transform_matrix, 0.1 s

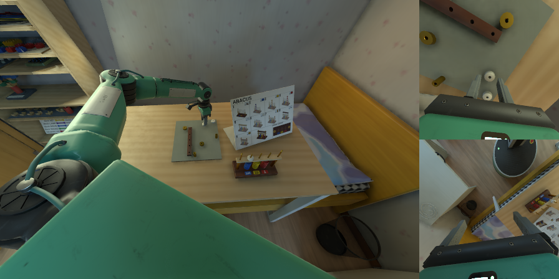R 375 -418 463, 0 0 -100, 0 100 0, 110. L 681 357 48, 0 1 -100, 67 74 0, 37. Base. Head 27 51. Camera 122 34 657, 56 29 -78, 45 -89 0
right matrix: -1.000 -0.001 -0.002 0.375 -0.001 1.000 0.001 -0.418 0.002 0.001 -1.000 0.463; gripper: 0.110
left matrix: -0.739 0.673 -0.004 0.681 0.673 0.739 0.009 0.357 0.009 0.004 -1.000 0.048; gripper: 0.037
base: 0.000 0.000 0.000
head: 0.470 0.889

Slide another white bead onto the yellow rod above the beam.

right matrix: -1.000 -0.001 -0.001 0.375 -0.001 1.000 0.001 -0.418 0.001 0.001 -1.000 0.463
left matrix: -0.739 0.673 -0.003 0.681 0.673 0.739 0.008 0.357 0.008 0.004 -1.000 0.032
head: 0.467 0.888
